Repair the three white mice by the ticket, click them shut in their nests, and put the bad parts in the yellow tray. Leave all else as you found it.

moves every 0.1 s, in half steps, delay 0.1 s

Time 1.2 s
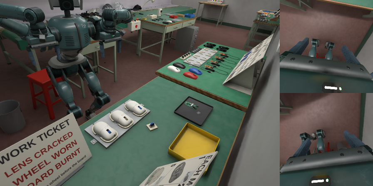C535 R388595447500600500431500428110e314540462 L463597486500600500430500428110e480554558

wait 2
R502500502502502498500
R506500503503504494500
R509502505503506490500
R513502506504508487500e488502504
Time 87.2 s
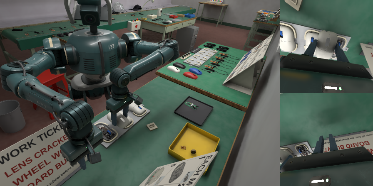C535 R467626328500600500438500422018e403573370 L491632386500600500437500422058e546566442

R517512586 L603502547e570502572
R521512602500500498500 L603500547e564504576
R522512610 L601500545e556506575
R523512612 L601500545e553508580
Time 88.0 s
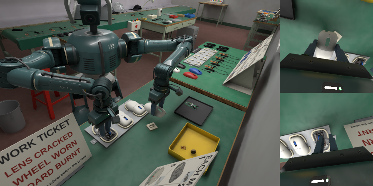C535 R476633372501600499438500422018e400571370 L537634406500600500437500422058e568570474

R505524524 L553558523
R501510508 L521570509
L502558502
L500540500
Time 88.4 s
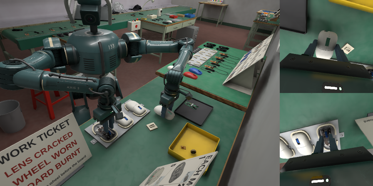C535 R476636375501600500438500422018e401572370 L544645409500600501437500422058e571576478

L500524500
L500518498
hold
L500504500
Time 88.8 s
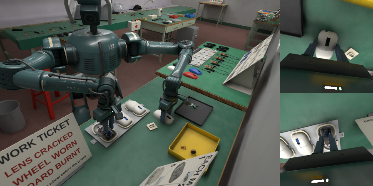C535 R476636375501600500438501422018e401572370 L544650409500600500437500422058e571578477

hold
hold
R502512498
R502524498500500498500
R502526500
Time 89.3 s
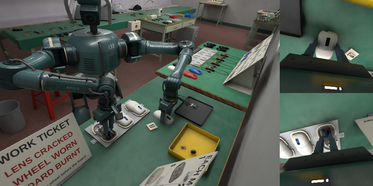C535 R477638374501600500438501422018e401573369 L544650409500600500437500422058e571578477

R500518500
hold
hold
R500500500500500500488
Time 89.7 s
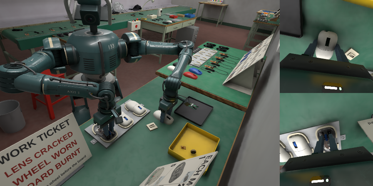C535 R476641374502600500438501422018e401575369 L544650409500600500437500422058e571578477

hold
hold
hold
hold
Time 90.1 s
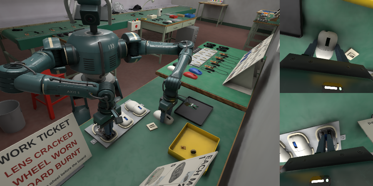C535 R476641374502600500438501422006e401575369 L544650409500600500437500422058e571578477

hold
R500474498500500500497 L500502500500500500510
R499450492
R494440467e491470505
R488450437 L500494500
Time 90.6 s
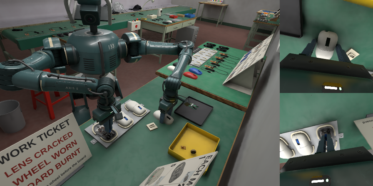C535 R476633372502600500438501422006e400571370 L544650409500600500437500422068e571578477

R483466414500500502506 L500470500
R479484404 L498442498498500500467e497472506
R479492398 L483420492
R479496398 L464416485
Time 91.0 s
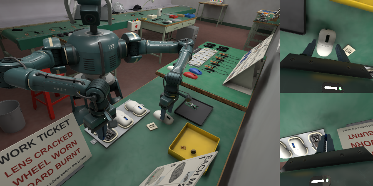C535 R471627349501600500438501422006e398571370 L541637408500600499437499422051e570573478

R479496400 L434444470
R479494404500500502500e522504501 L410478459
R483494417e529502502 L397496453
R488498437e525504503 L395500453
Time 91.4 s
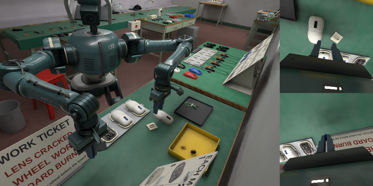C535 R467626330500600501438501422006e403573370 L522632400500600500437500422035e564568465

R494500467 L395502453
R496500488 L395500453
L395500453e433492420
L395500453e428494425
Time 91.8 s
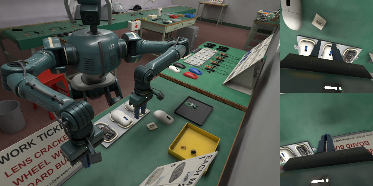C535 R467626327500600500438500422006e404573370 L503632391500600500437500422035e552567447

L397500453e422496430
L397500455
L399506455
L404514458500500500500
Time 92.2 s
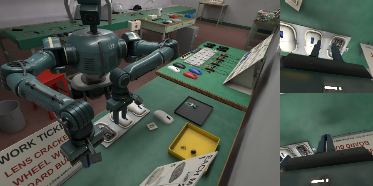C535 R467626328500600500438500422006e404573370 L478633381500600500437500422035e535567433

L434532470
L466544484
L491534493
L500514498
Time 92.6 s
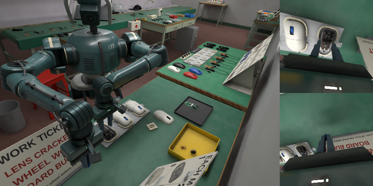C535 R467626328500600500438500422006e404573370 L471640377500600500437500422035e526572428

hold
hold
hold
hold
L502514500
